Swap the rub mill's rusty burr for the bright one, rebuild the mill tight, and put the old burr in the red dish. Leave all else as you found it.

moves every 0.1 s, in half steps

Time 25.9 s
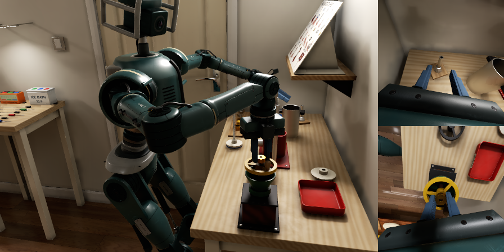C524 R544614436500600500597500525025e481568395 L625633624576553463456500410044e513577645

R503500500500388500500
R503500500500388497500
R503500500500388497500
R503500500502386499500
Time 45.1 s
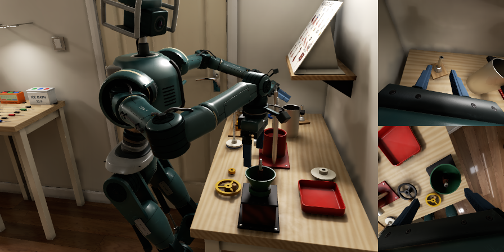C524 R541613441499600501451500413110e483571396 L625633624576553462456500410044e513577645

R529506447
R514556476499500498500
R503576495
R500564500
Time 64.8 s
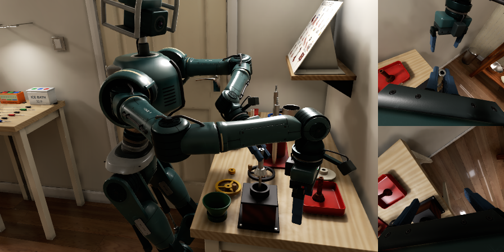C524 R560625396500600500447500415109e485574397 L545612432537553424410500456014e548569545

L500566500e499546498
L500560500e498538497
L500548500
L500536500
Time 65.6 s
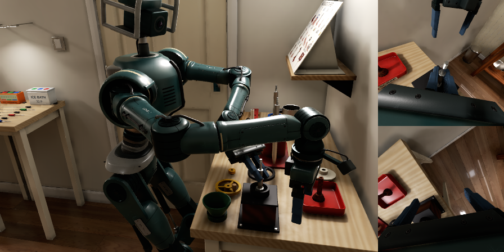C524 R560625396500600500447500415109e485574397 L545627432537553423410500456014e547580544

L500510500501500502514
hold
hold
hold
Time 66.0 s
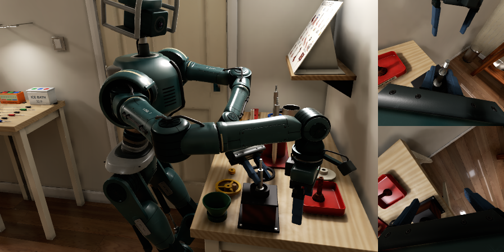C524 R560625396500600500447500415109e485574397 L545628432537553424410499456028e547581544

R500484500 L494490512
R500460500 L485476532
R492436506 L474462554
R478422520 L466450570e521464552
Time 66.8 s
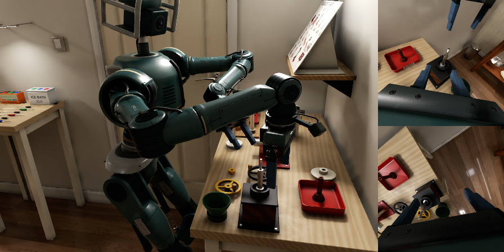C524 R545608409500600500448500415109e475568393 L537610459537558428412499453053e553568562

R422502569501498502500 L515446590518488514500
R421504567501498502500 L521448591520488515500e494434573
R421506567501496502500 L519454582518488514500e490442569
R420506570e461496493 L515464564514490512500e489458554
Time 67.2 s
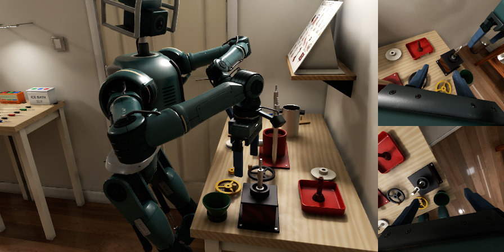C524 R531608422500600499450500414109e465569390 L541601475537569438416498447060e552555578

R424514568501498502500 L511478540509494508500
R427530563501498502500 L505490516505498503500
R438554554
R454576541
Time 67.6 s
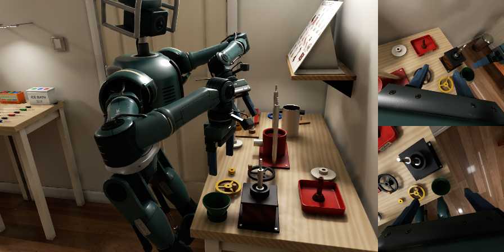C524 R515617436500600499451500413109e458570388 L542598481536573442417497444060e551552582

R470590526
R486598514
R494588505 L500500500
R498568501
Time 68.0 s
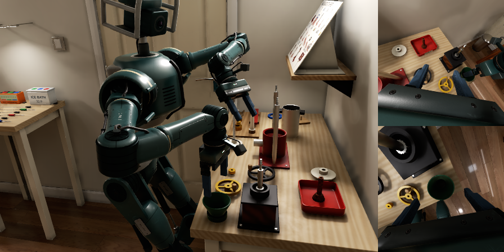C524 R512636439500600500451500413109e457576388 L542598481536573442417497444060e551552582

R501542502
R501518502
hold
hold
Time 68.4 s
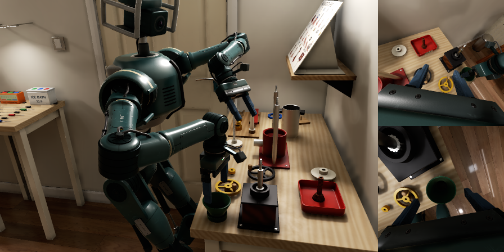C524 R512640439500600500451500413109e457578388 L542598481536573442417497444060e551552582

R499526498 L507486525505496503500
R500550497 L514470553512492509500
R500554500 L518458575516490513500
R500542500502498499460e504504502 L522452587520488515500
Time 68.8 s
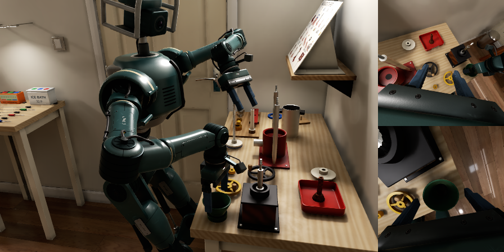C524 R512649439500600500451500413109e458580389 L545591493534581451421497439060e549548590

R500524500502498499460 L523448591520488515500
R502508499500500500460 L522446592521488514500
R500500500500500500460 L523446594522486515500
R500500500500500500460 L522448592521486517500
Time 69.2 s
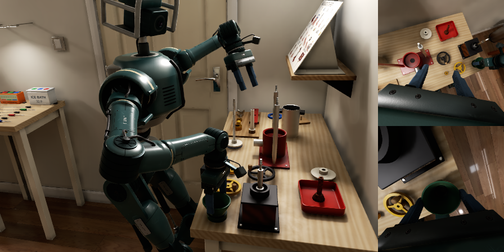C524 R512651438500600500452500412086e458580389 L550579513528590468427498432060e544544603

R500500500500500500490 L517456576517490512500
R500498500500500500490 L512468554512492509500e482486522
R500498500500500500490 L508484527508496504500e489488511
L505496509504498502500
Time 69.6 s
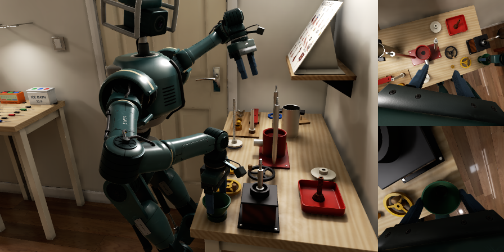C524 R512651439500600500452500412086e458580389 L553574522525594475430500428060e540541609

R500500500
L500500500
hold
hold
R500470500
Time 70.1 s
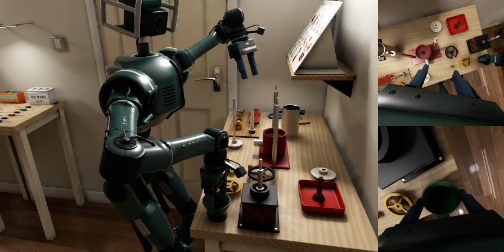C524 R512651439500600500452500412086e458580389 L553574523524594476431500428060e540541609

R500440500
R500414500
R500400500
R503394498
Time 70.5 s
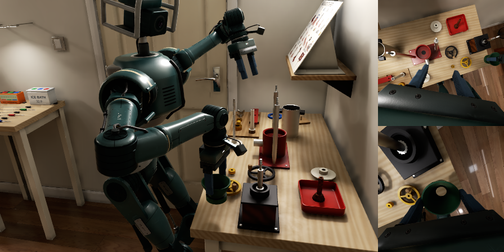C524 R512631438500600500452500412086e456576388 L553574523524594476431500428060e540541609

R509394498
R524398499
R542404498e545470508
R559414494e560470514
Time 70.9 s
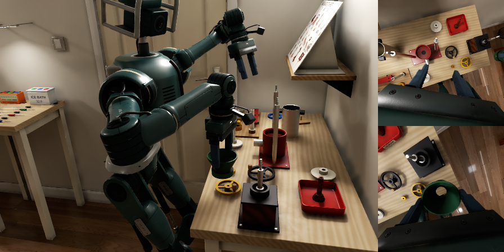C524 R519609438500600501452501413086e461570389 L553574523524594476431500428060e540541609

R573424493e569470520
R585436494e571474523 L500500500
R589448494499500498500e573478529
R585476494e562486527
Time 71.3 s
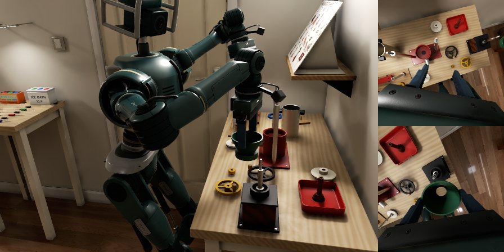C524 R537597436499600501452500412086e477564394 L553574523524594476431500428060e540541609

R573508493
R543556497
R514594499
R502610499
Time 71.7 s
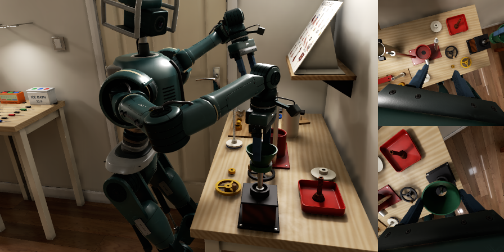C524 R544607436500600500452500413086e483568396 L553574523524594476431500428060e540541609

R499600498
R498574501
R498546501
R498530501
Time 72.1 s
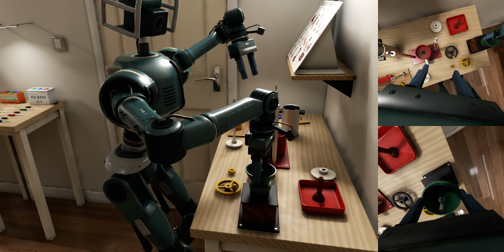C524 R544625436500600500452500412086e481574395 L553574523524594476431500428060e540541609

R500524500
hold
R500504500
hold
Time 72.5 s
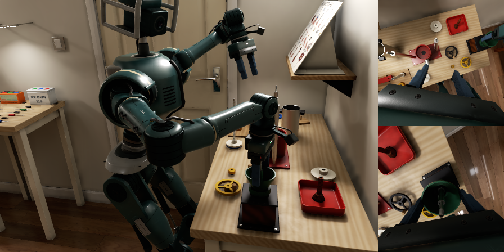C524 R544627435500600500452500412086e481575395 L553574523524594476431500428060e540541609

hold
R501502502500500500510
hold
hold
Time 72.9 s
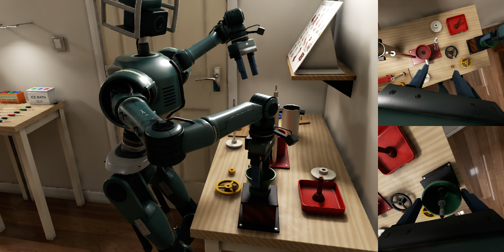C524 R544628436500600500452500412096e481576395 L553574523524594476431500428060e540541609

hold
R500486500500502500514
R500462500
R491450515500500500500
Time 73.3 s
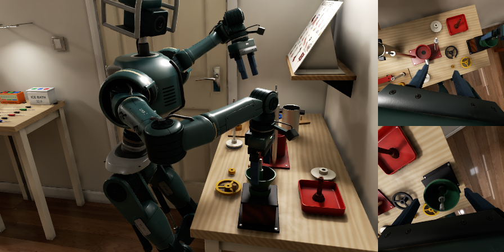C524 R544622436500600500451500413110e481574395 L553574523524594476431500428060e540541609

R477460539
R466486560e512488506
R461516574
R456534580
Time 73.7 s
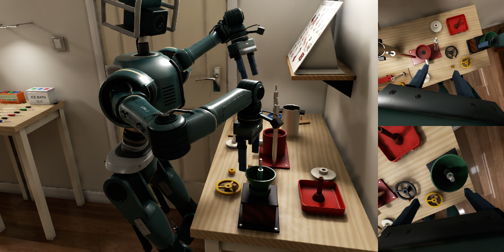C524 R537621450500600500451500413110e484572396 L553574523524594476431500428060e540541609

R455540581
R457544577501500502500
R460552572
R467564562
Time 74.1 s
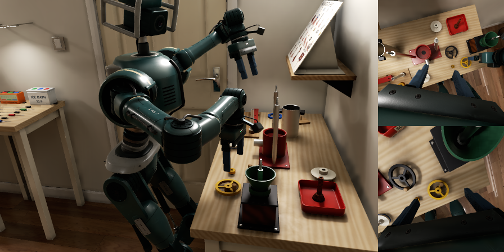C524 R528632466500600500451500413110e490577400 L553574523524594476431500428060e540541609

R476578547
R484578531
R491562515
R498540504
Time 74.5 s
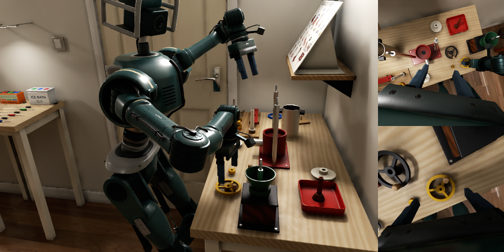C524 R525646472500600500451500413110e494585404 L553574523524594476431500428060e540541609

hold
hold
hold
hold
R500518500e500504500
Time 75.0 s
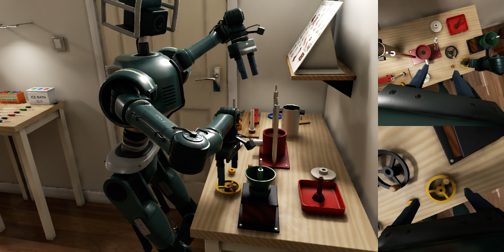C524 R526648472500600500451500413110e493587404 L553574523524594476431500428060e540541609

R500536500e501512504
R500550500e500516503
R500552500e498522504
R500544500
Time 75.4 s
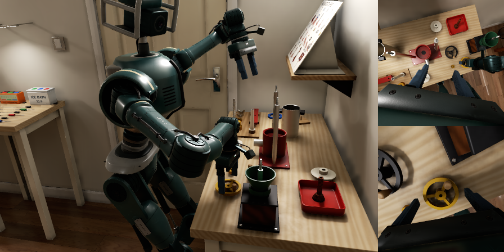C524 R525656472500600500451500413110e493590405 L553574523524594476431500428060e540541609

R500530500
R500516500
hold
hold
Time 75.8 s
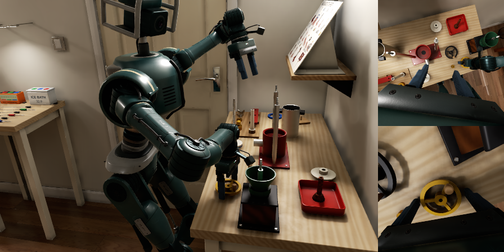C524 R525662472500600500451500413110e493592406 L553574523524594476431500428060e540541609

R500498500500500500460
R500498500500500500460
R500500500500500500460
R500500500500500500460
